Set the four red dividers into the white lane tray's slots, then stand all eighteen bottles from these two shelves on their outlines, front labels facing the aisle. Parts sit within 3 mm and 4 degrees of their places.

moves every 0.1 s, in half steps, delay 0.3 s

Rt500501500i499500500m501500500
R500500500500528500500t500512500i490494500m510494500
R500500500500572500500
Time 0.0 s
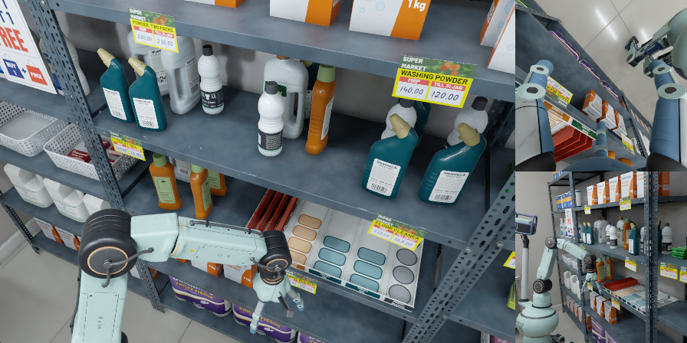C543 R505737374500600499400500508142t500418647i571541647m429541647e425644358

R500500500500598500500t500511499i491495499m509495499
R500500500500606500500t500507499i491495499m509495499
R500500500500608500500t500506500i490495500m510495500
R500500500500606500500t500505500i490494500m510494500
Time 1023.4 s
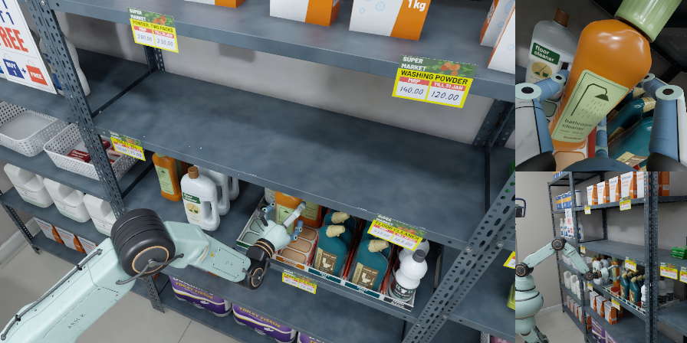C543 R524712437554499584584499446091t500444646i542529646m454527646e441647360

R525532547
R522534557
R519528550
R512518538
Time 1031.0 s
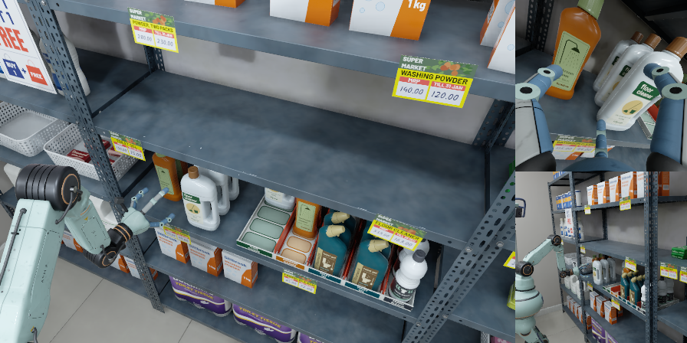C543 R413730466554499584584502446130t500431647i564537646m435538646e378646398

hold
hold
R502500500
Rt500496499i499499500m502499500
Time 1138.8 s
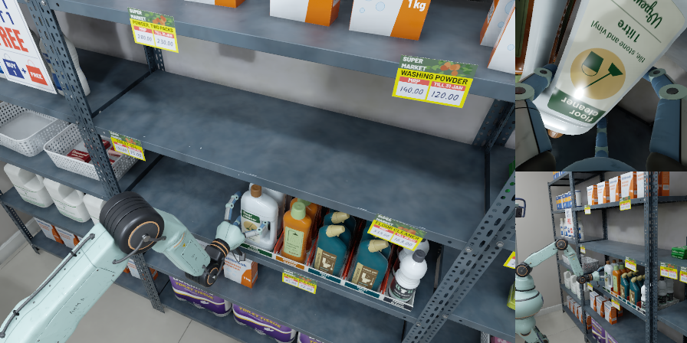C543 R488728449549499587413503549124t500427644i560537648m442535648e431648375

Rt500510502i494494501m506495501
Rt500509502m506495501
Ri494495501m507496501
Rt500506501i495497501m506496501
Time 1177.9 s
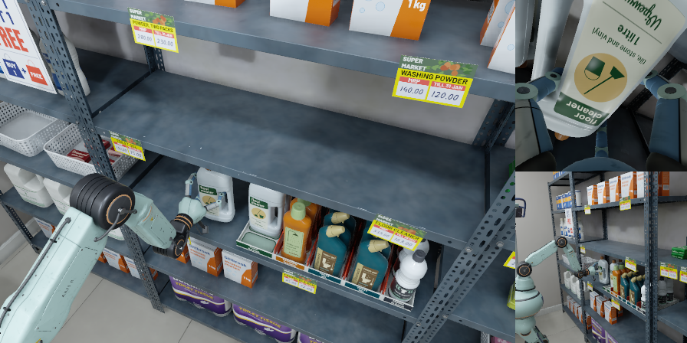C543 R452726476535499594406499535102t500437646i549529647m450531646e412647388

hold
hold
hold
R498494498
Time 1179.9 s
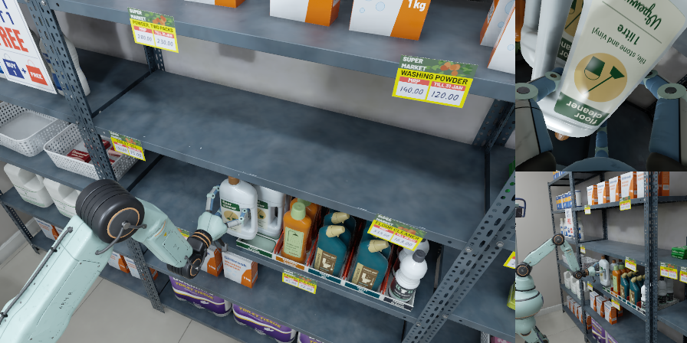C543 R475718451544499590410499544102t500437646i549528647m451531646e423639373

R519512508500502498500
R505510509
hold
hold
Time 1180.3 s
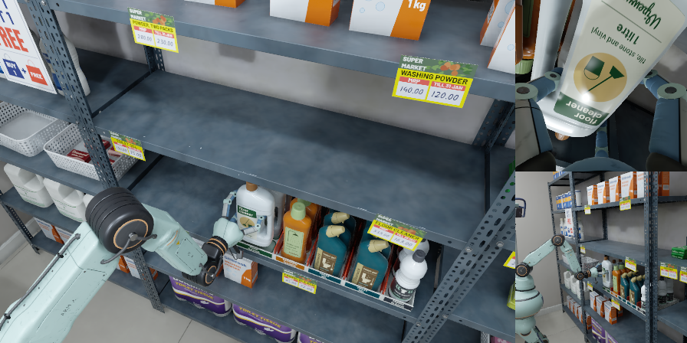C543 R487718445547499588412498547102t500437646i549528647m451530646e429640369

hold
R500496500
hold
hold
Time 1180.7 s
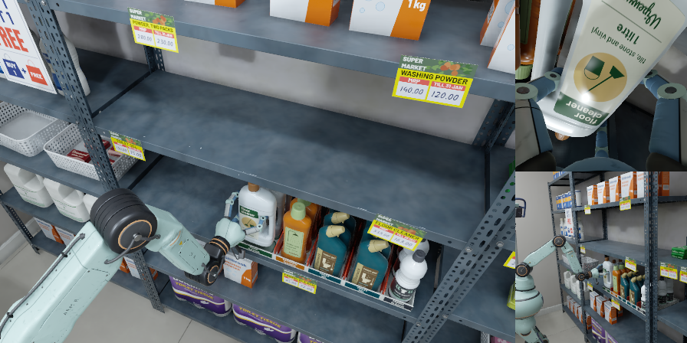C543 R488720446547499588412498547102t500437646i549528647m451530646e429641370

hold
R498504502500498498500
R500514504500496500500
R500520504
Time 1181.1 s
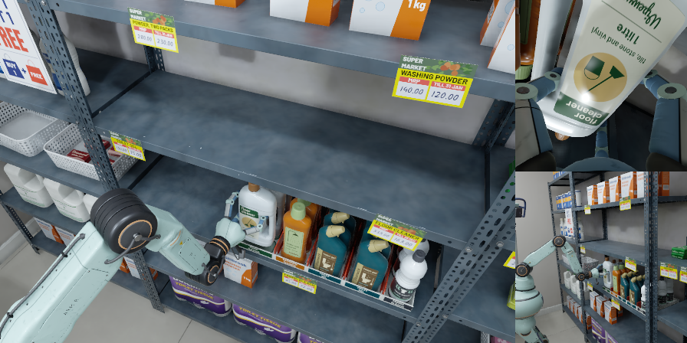C543 R488720447547499588412498547102t500437646i549528647m451530646e429642370

R500518502
R498518500
R498514498
R498508498
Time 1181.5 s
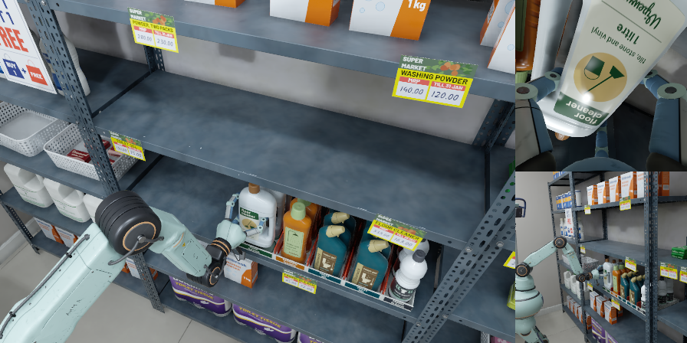C543 R488723447546499589411497546102t500437646i549528647m451530646e431644371

hold
hold
hold
hold
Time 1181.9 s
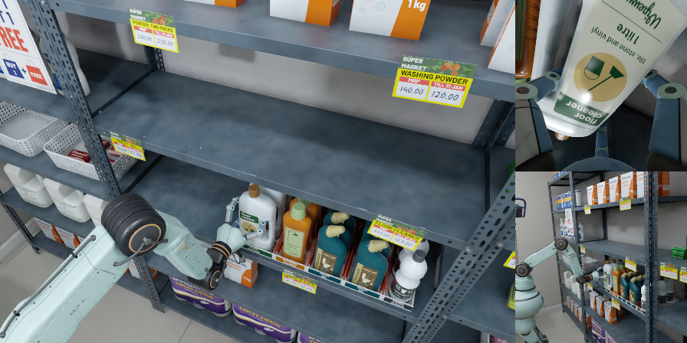C543 R488727447546499589411497546102t500437646i549528647m451530646e432648372

hold
hold
R500496500
R500496502498498498500
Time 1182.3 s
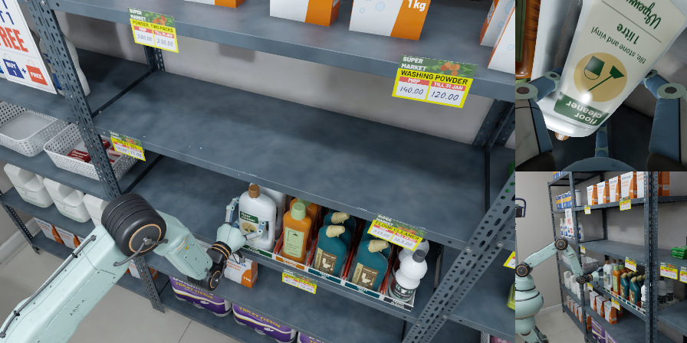C543 R488727447546499589411497546102t500437646i549528647m451530646e432648372

R498498500
hold
R498498498
R500498500
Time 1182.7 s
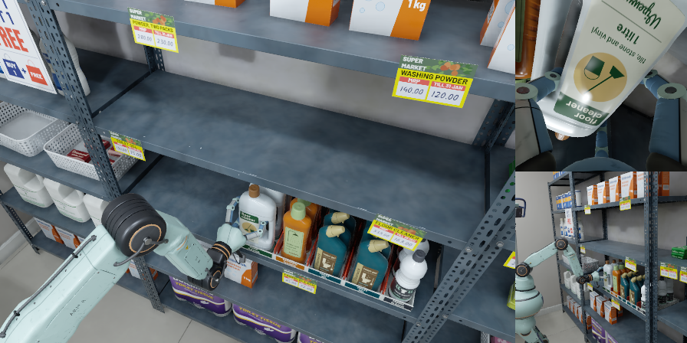C543 R488727448545500589411497545102t500437646i549528647m451530646e432648372

hold
hold
hold
R498500500t500515500i499499500m498494500
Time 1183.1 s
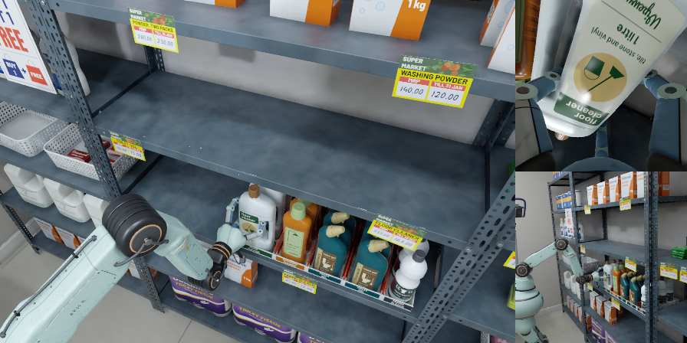C543 R488728448545500589411497545102t500437646i549528647m451530646e433648372

hold
R498502500
Ri499496500
Rt500514500m499493500
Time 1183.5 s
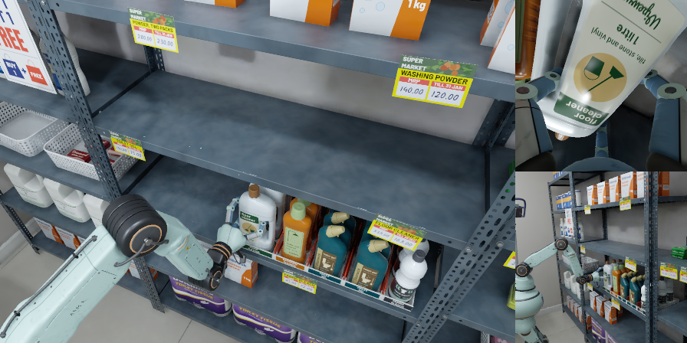C543 R488728448545500589411497545103t500437645i549529647m451531646e433648373

Rt500508500i500496500m500496500
hold
hold
R500500500
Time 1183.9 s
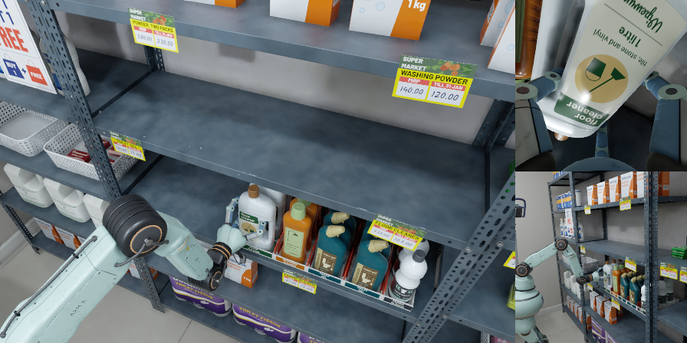C543 R488728448545499589411498545104t500437645i549531647m450532646e433648373

R502500500
R504500500t500506500m500497500
Ri500497500
hold
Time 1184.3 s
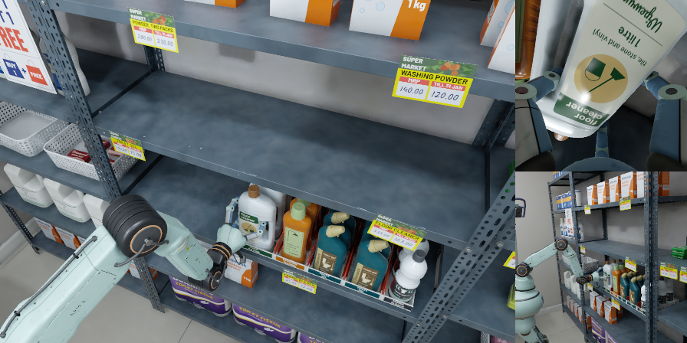C543 R488728448545500589411498545104t500437645i548531647m450532646e433648373

hold
hold
hold
hold
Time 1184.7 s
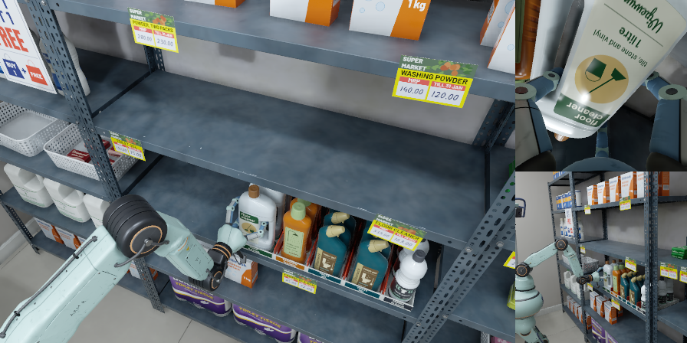C543 R488728448545500589411498545105t500437645i548532647m450533646e433649373

R502500500
R504500500
hold
R504500500
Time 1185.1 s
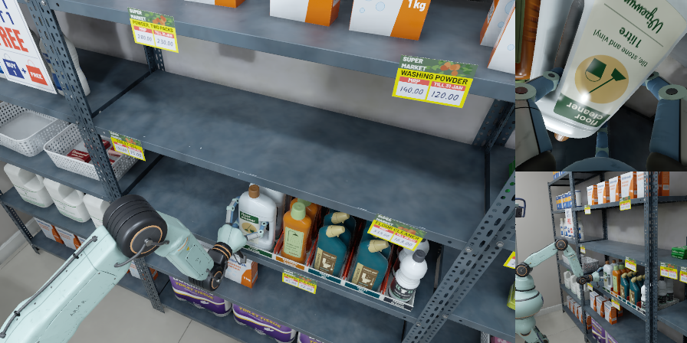C543 R488728448545500589411498545105t500437645i548532647m450533646e433649373

hold
hold
hold
Rt500503500
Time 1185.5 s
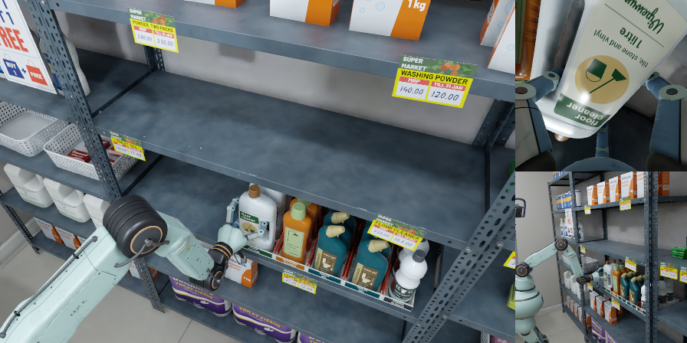C543 R488728448545500589411498545105t500437645i548533646m450533646e433649372

Ri500498500
hold
Rm500498500
hold
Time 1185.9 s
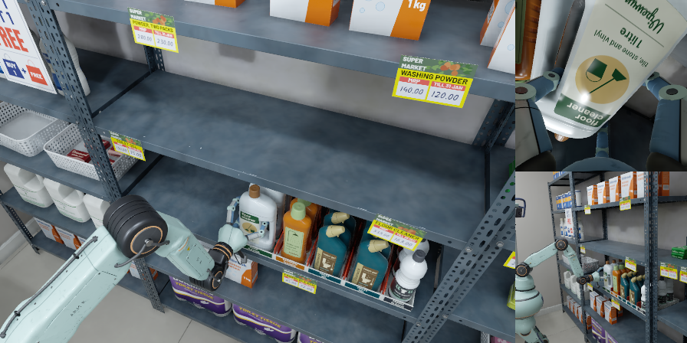C543 R489728448545500589411498545105t500437645i549533646m450533646e433649372

Rt500502500
hold
hold
Rt500501500i502501500m498501500
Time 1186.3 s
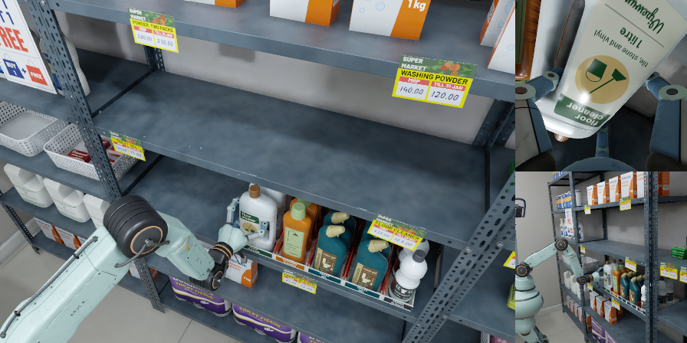C543 R489728448545500589411498545105t500437645i548533646m450533646e433649372

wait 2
Rt500501500i502501500m498501500
Ri502501500m498501500
R500504500502500502500i502501500m498501500
Ri502501500m498501500
R500502500500500500500i502501500
Ri502501500
Ri502501500m499501500
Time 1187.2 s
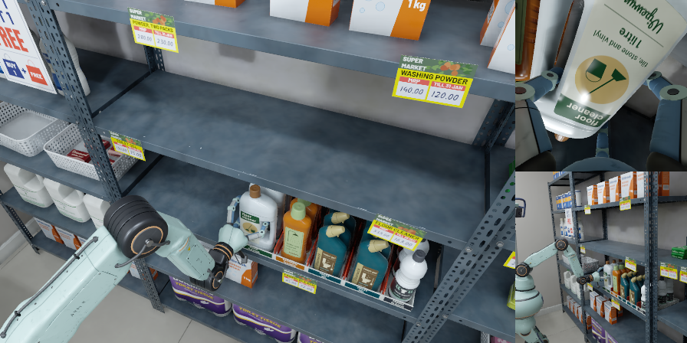C543 R489728448545499589411497545110t500436644i551534646m447535646e433649372

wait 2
Ri501501500m499500500
hold
Ri501501500m499500500
R500500502i501500500
Ri502500500m499501500
hold
Ri501501500
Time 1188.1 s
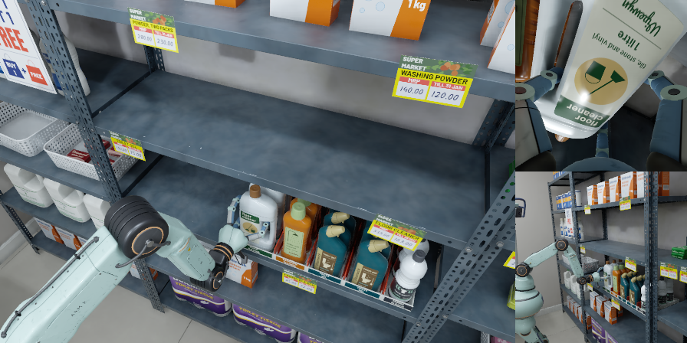C543 R489729448545499589411497545115t500436644i554537647m445536646e434649373

Ri501501500m499500500
hold
R500502500t500501500m499500500
R502502498i501501500m499501500
hold
Rm499501500
Ri501501500
Rm499501500
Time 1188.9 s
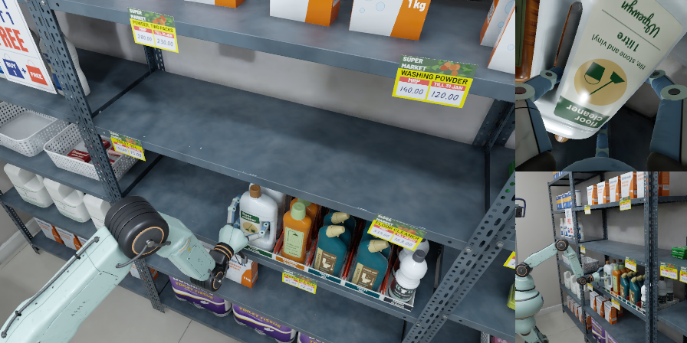C543 R489729448545499589411497545117t500436644i556537647m443537646e434650373

hold
Rm499500500
hold
R498500496
R497500492
R495498489
R495498491
hold
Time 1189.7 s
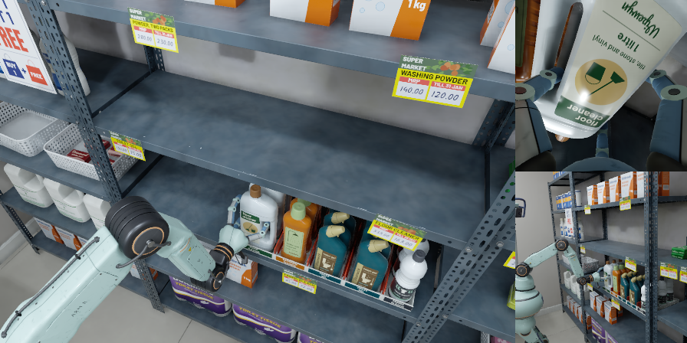C543 R489729447545499589411497545119t500436644i558538647m442538646e434650372

hold
hold
R499502494
R495502489
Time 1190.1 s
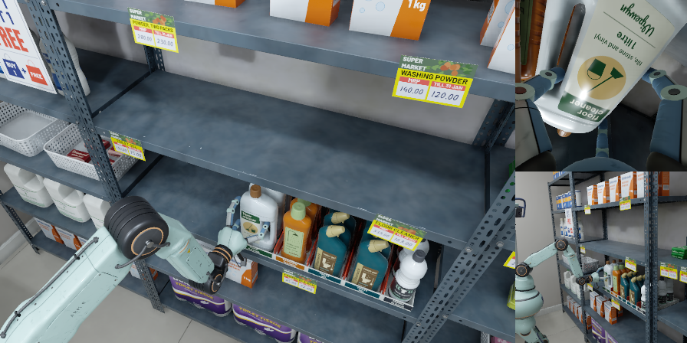C543 R488729446545499589411497545119t500436644i558538647m442538646e434649372

R494500485
R494498485
R495498491i501499500
R498500498i502499500m498499500
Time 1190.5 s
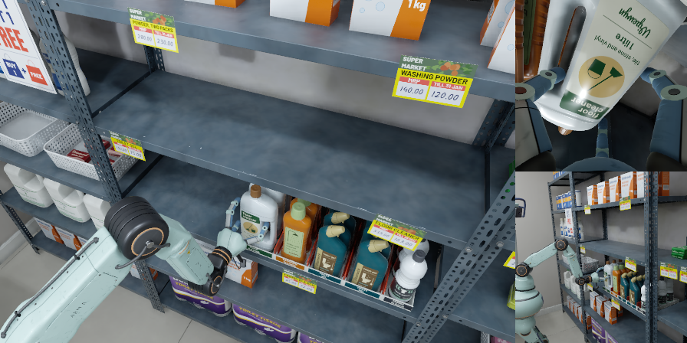C543 R488729444545499589411497545119t500436644i558538647m442538646e434649371

hold
Ri502499500
Ri502499500m499499500
Rm499499500
R500500498i501499500
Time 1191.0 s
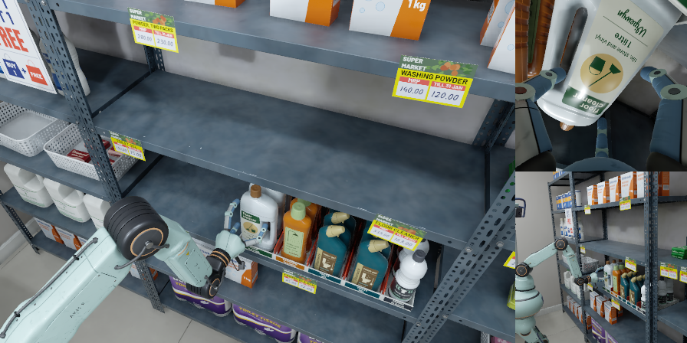C543 R487729443545499589411497545120t500436644i560537647m440536647e434648371

R495500489i501499500m499499500
R488500477
R482500464m499500500
R477500455
R477500457
R481500468
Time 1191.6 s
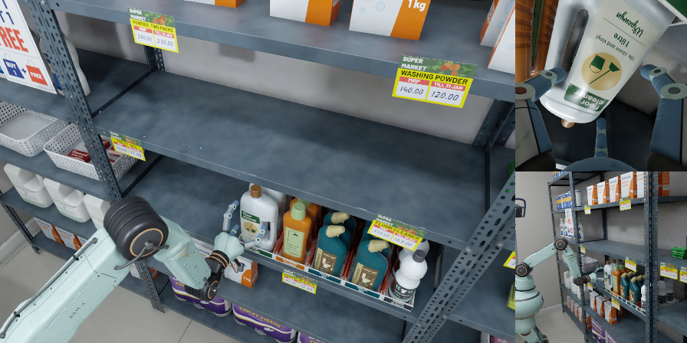C543 R486729440545499589411497545120t500437644i561536647m439535647e434647370

R490500481
hold
hold
hold
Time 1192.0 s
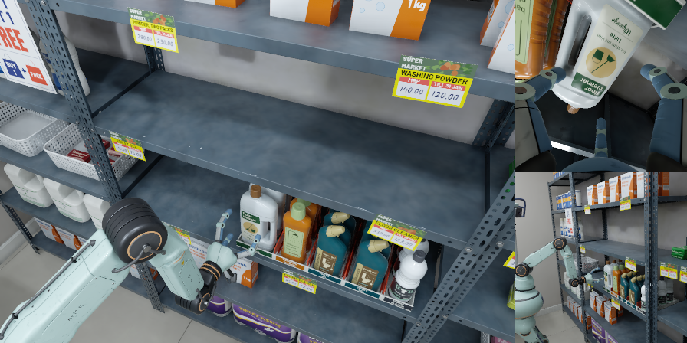C543 R481729432545500589411497545120t500437644i561535647m439535647e435645367

hold
R497500494494502501500
R492500485485506504500
R485500474479508510500
R481500468474510513500
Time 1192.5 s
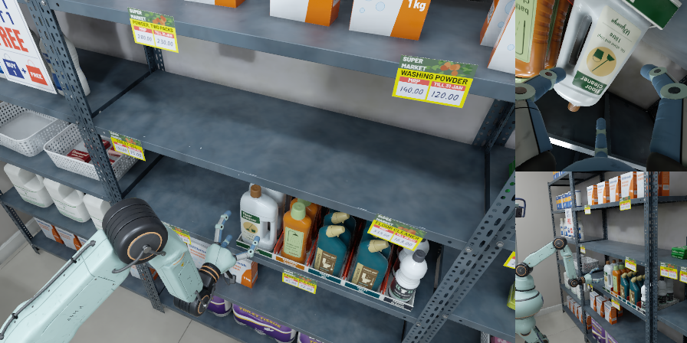C543 R481729430545499589411497545120t500437644i561535647m439535647e435645367

R481500468470510515500
R483502468470512517500
R485502470472512517500
R487500474472510519500
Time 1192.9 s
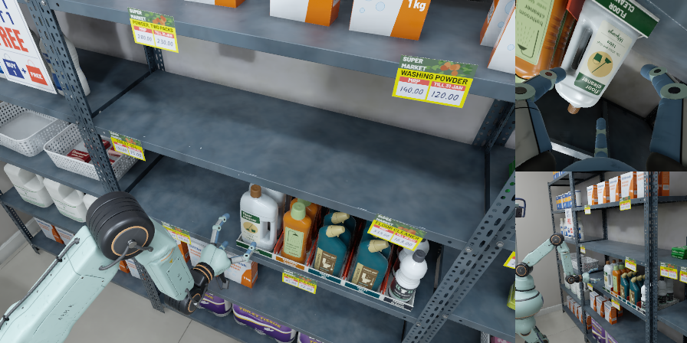C543 R478729425550515585414498550120t500437644i561535647m439535647e429636363

R488500477472512521500
R489500475472512521500
R488500477474510519500
R490500479478510518500
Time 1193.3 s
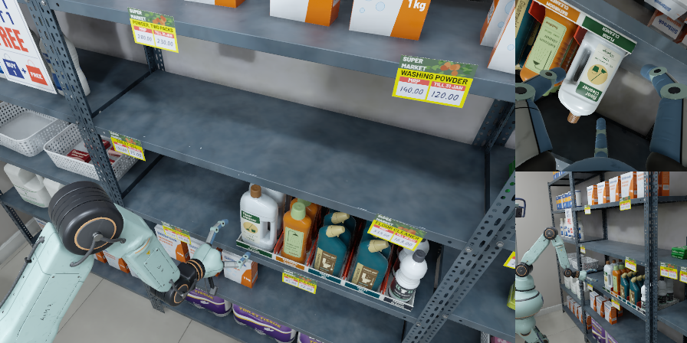C543 R475730418553540575418499558120t500437644i561535647m439535647e419623358

R494502485482508514500
R495500489487504511500
hold
R500500498498502502500
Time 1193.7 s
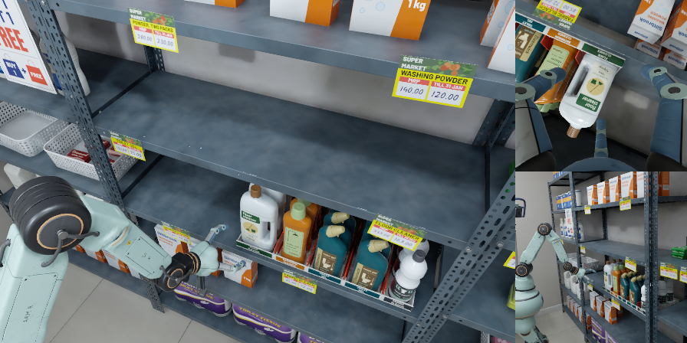C543 R472731412551560561424499565120t500437644i561535647m439535647e409615352

hold
hold
hold
hold
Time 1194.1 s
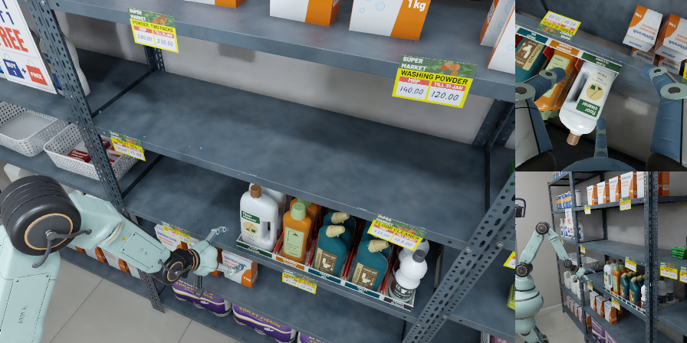C543 R471731411550566556425500567120t500437644i561535647m439535647e407614351

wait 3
R491502509500506500500
R480504518500512502500
R472506521498514502500
R469506523498516502500
R467506523498518502500
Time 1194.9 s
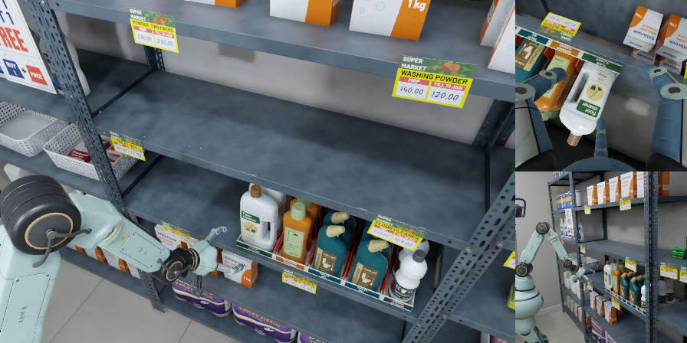C543 R471732411551566555427500568120t500437644i561535647m439535647e407614352

R467506523498518502500
R469506525498518502500
R469506523498518504500
R474506519500514504500
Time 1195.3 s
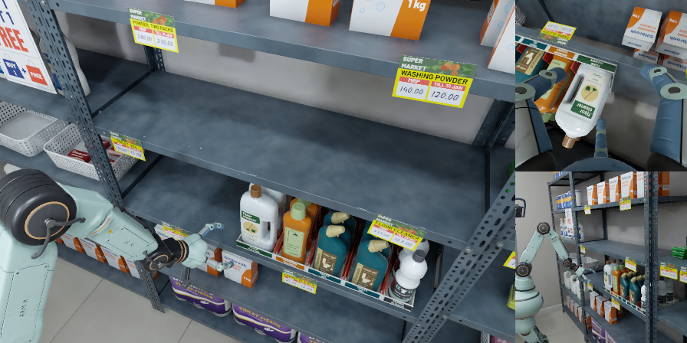C543 R465733416555568549434499575120t500437644i561535647m439535647e402614356

R480504514500512502500
R489502507
hold
hold
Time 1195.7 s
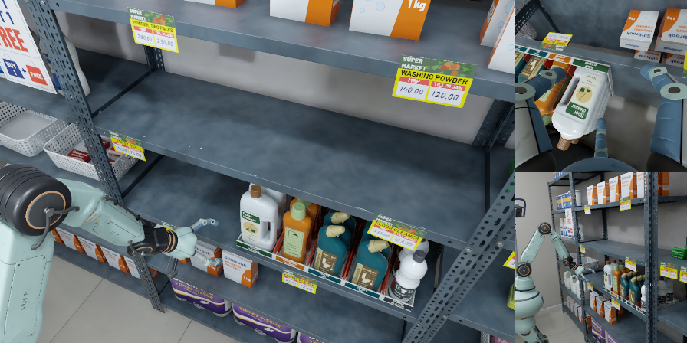C543 R458734421560570540445499583120t500437644i561535647m439535647e398615361

hold
hold
hold
hold
hold
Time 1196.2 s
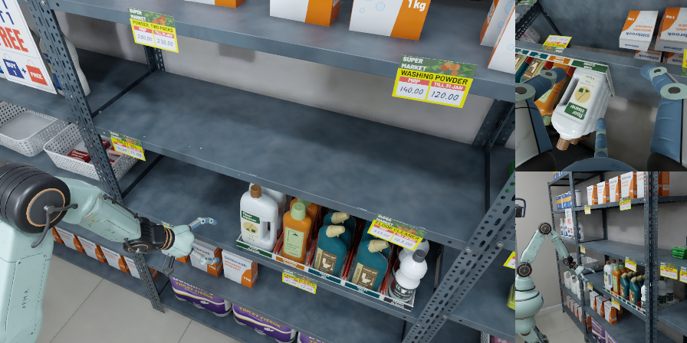C543 R456734422561570538448499585120t500437644i561535647m439535647e397615362

hold
R495502506504506500500
R489502513508514501500
R482504520512520499500
R477504526516526500500
R475506529518530500500
R473506529518530498500
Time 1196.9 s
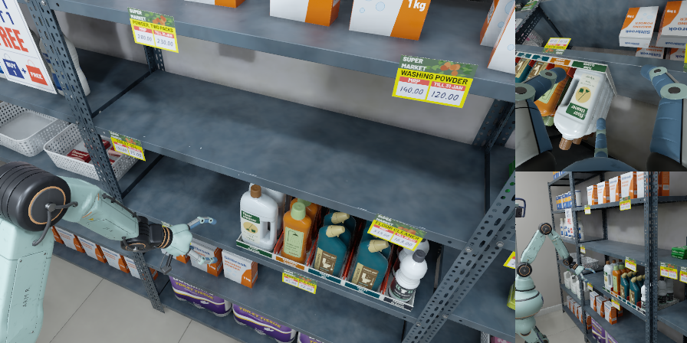C543 R455735424563569536454495589120t500437644i561535647m439535647e396616364

R470506531520530498500
R472506531520530498500
R477506530521528496500
R478504532521528496500
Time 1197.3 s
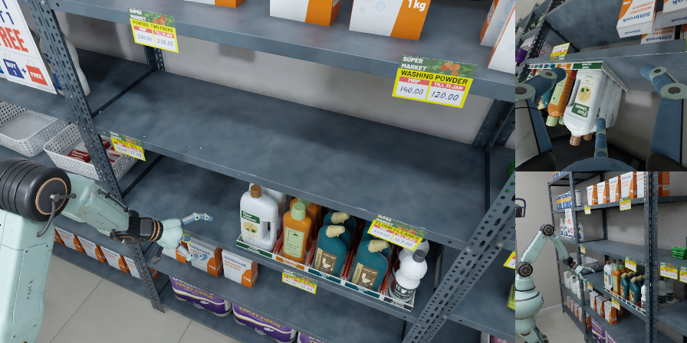C543 R450736430571563531475482595120t500437644i561535647m439535647e392620371

R482504534521528496500
R488506535521528496500
R492508535521528496500
R494508538521528496500
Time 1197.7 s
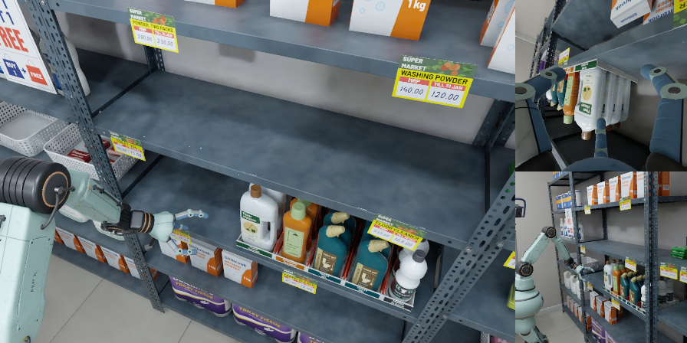C543 R445737437578557523496467594120t500437644i561535647m439535647e388625379

R496506538523528496500
R496506538523528494500
R496506536521524494500
R496506534519522494500
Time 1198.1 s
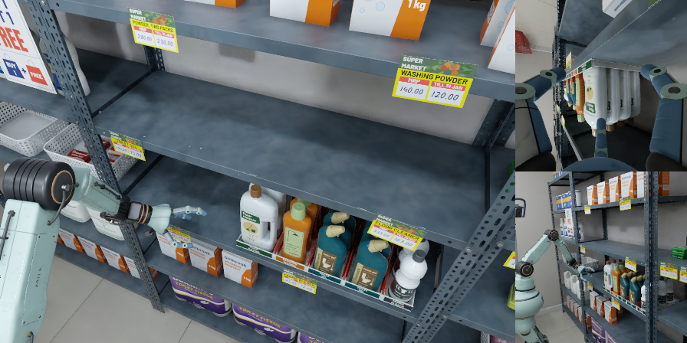C543 R443738445584552514515452587120t500437644i561535647m439535647e385633387

R497504524515518496500
R496504516510512497500
R499502508
R500500502502500498500
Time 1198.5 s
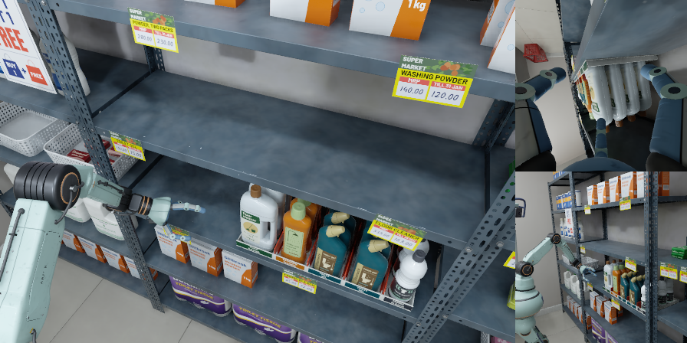C543 R443739452588547506528439574120t500437644i561535647m439535647e383641394

hold
hold
hold
hold
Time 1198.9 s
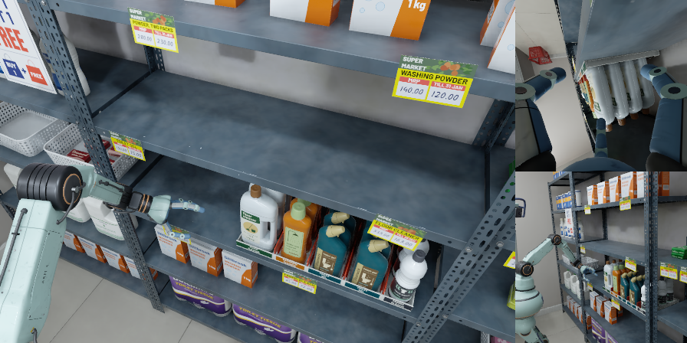C543 R442739454589546504530436571120t500437644i561535647m439535647e382644396

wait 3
R503498492496494498500
R506496483492488495500
R509494471489480493500
R510492465487474489500
R510490461485472486500
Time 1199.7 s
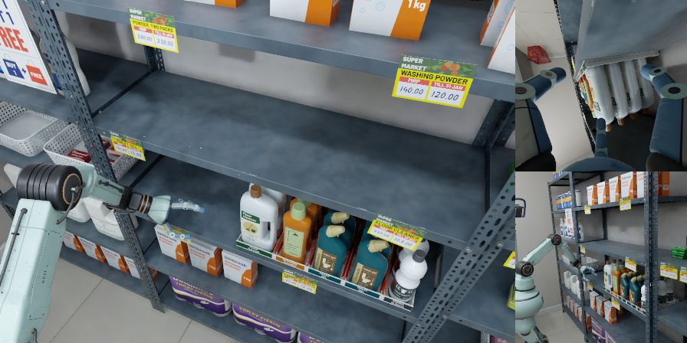C543 R443739453589545505528437572120t500437644i561535647m439535647e382644396

R511490459483472486500
R513490459483472486500
R513492457484472484500
R513492459486472482500
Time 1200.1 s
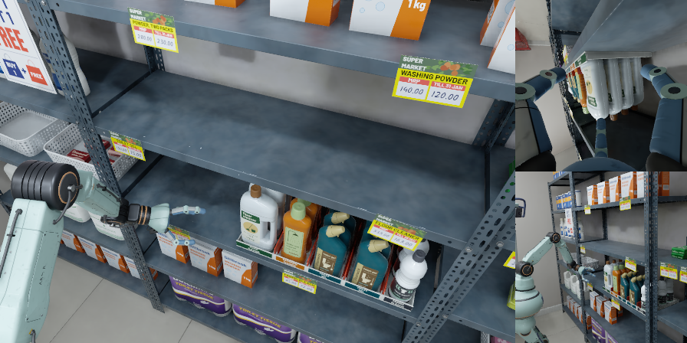C543 R445737446590539518509443581120t500437644i561535647m439535647e383638392

R516492462488472483500
R522490466488472483500
R526492469488472481500
R531494473490472481500
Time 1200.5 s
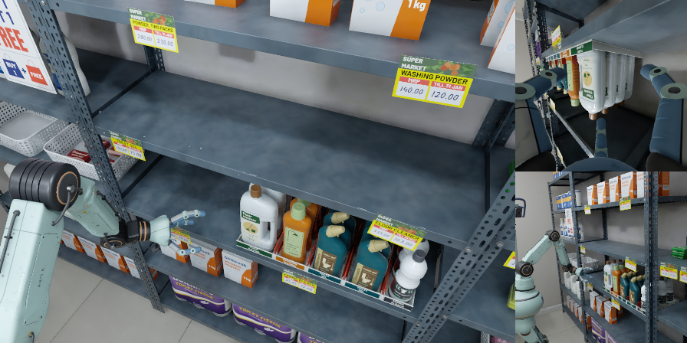C543 R447735438589533531487452587120t500437644i561535647m439535647e387634388

R535494478490472481500
R534494480490472479500
R537494478492472479500
R536494480492472477500
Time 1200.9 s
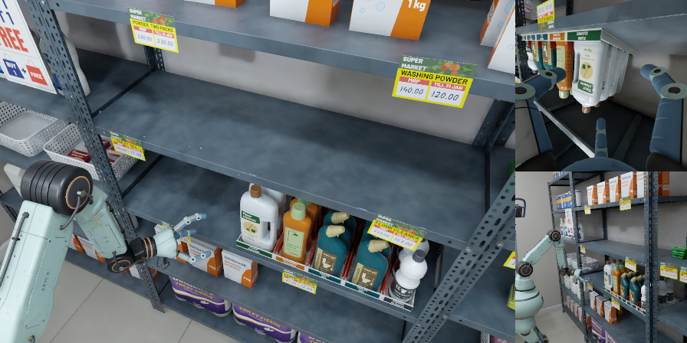C543 R452733431584523549460465585120t500437644i561535647m439535647e395634385

R538496480494472477500
R543494489496472477500
R549492497496472477500
R553492510498472478500
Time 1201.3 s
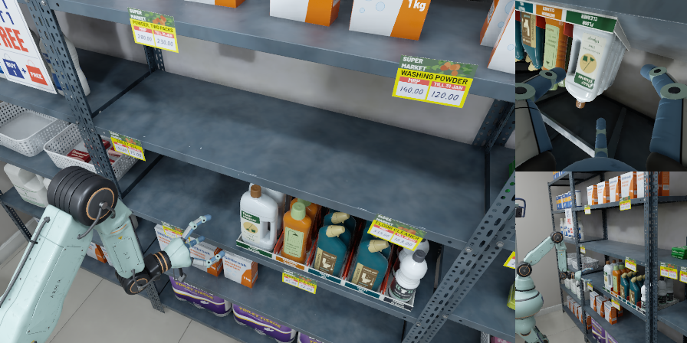C543 R460732426575514565438479576120t500437644i561535647m439535647e409637382

R554492518500474480500
R544494517502480486500
R531496511501486490500
R515496508
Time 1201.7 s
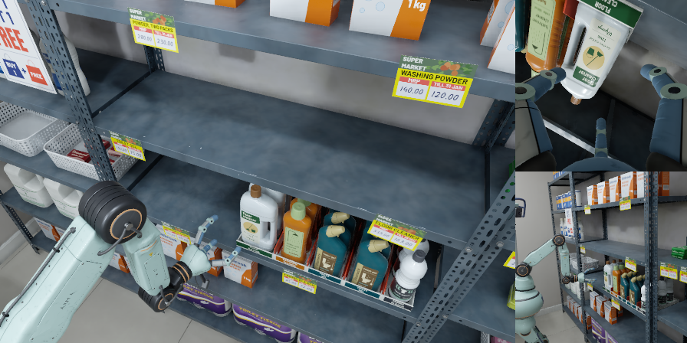C543 R468730426563506577423492564120t500437644i561535647m439535647e425641374

hold
hold
hold
hold
